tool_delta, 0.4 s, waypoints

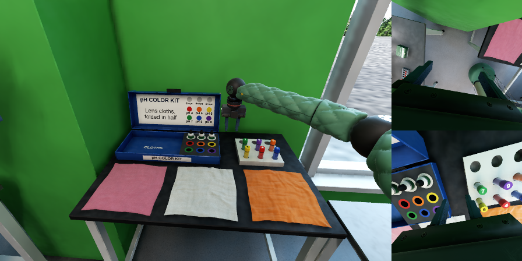R 181 450 806, 0 100 1, 100 0 -7, 40. L -633 233 477, 0 100 0, 100 0 -7, 110. Base. Camera 1392, 0 50 87, 100 0 0

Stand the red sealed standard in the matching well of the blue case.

R430629510500499500500 L500499500500500500500 B500500500
